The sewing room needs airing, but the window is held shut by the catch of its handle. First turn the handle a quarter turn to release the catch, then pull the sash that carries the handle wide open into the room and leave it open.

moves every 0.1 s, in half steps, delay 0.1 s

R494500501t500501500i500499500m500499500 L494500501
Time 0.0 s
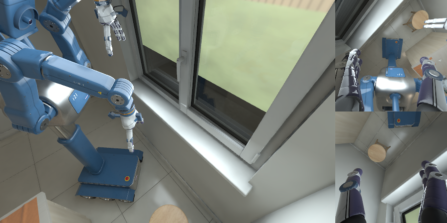C547 R456639347500600500510500599126t500425646i512574647m488574647e374551355 L440571418500600500490500400126t500575645i512426647m488426647e366549443

R496498509504504501500t500512500i500488500m500488500
R496504522512510502500
R494510540520518504500t500510499i500490499m500490499
R493514556528526505500t500507499i500490499m500490499
R495514570535532509500t500506500i500489500m500489500
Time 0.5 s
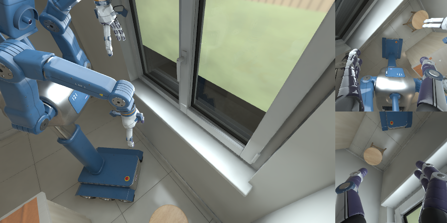C547 R456641353498600510520491598105t500438646i512560647m488560647e375551355 L439570417500600500490500400126t500575645i512426647m488426647e366549443

R497512579541536512500t500506500i500488500m500488500 L491502502
R501506582544538513500t500506500i500488500m500488500
R505500580544540515500t500507500i500488500m500488500
R508496575544540515500t500508500i500495500m500495500
R512490574544540516500t500509500i500495500m500495500 L494500501
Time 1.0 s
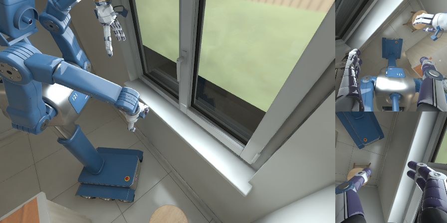C547 R457643373497590544551464578078t500448646i512543647m488543647e380554356 L439571418500600500490500400126t500575645i512426647m488426647e366549443

R515486570546538517500t500509500
R518480565544538516500t500498500i500499500m500499500
R522478557543538518500t500507499i500491499m500491499
R526474554545538521500t500504500i500499500m500499500
R529470548545538521500
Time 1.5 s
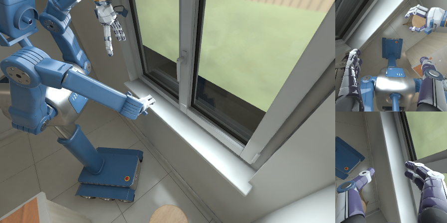C547 R463638390504568573579452539063t500457645i512537646m488537646e384557355 L439571418500600500490500400126t500575645i512426647m488426647e366549443

R533468541545538519500t500502500
R536466535545538521500
R539466528545536521500
R541466520543534520500
R542466512543534520500
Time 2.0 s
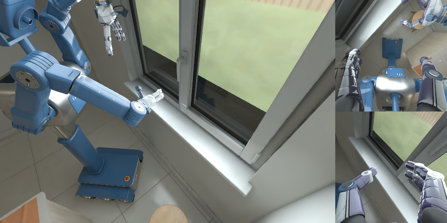C547 R474630400521538590592462494062t500460645i512539647m488539647e388560355 L439571418500600500490500400126t500575645i512426647m488426647e366549443

R544466504545534521500
R547468499547536519500
R542472492541532518500
R537476489536526515500
R529480487530522512500
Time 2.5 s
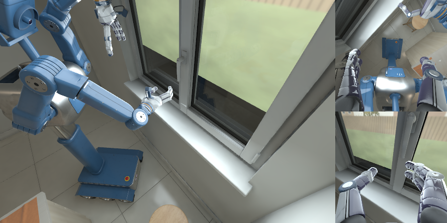C547 R487622400543510590590488458062t500460645i512539647m488539647e393564355 L439571418500600500490500400126t500575645i512426647m488426647e366549443

R520486490523516508500
R509492494513510505500
hold
R496498501502502500500
hold
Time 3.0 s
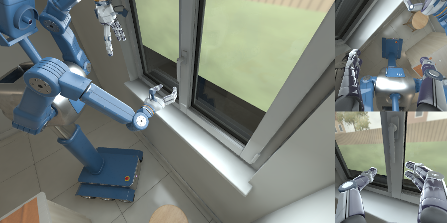C547 R492619397552500586586500448062t500460645i512539647m488539647e394565355 L439571418500600500490500400126t500575645i512426647m488426647e366549443

Rt500501500i500499500m500499500
R502496511t500512500i500488500m500488500
R514494525
R526494546t500512500i500488500m500488500
R535494562t500512500i500488500m500488500
